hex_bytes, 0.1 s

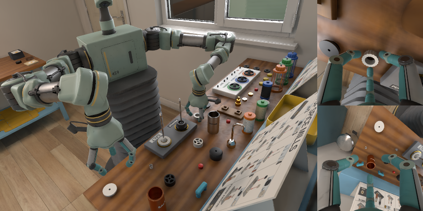R -174 444 397, 0 100 0, 66 0 75, 64, tips 0 -40 146, 34 20 147, -34 20 147. L 123 660 851, -2 99 17, 15 17 -97, 50, tips 0 33 147, 28 -16 147, -28 -17 147. Base. Camera 680, -6 56 82, 99 11 0

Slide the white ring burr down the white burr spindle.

8008008008008008008CF800800800800800800800800800800800800800800800AB58007DE7FF7E1813809820814800800800800
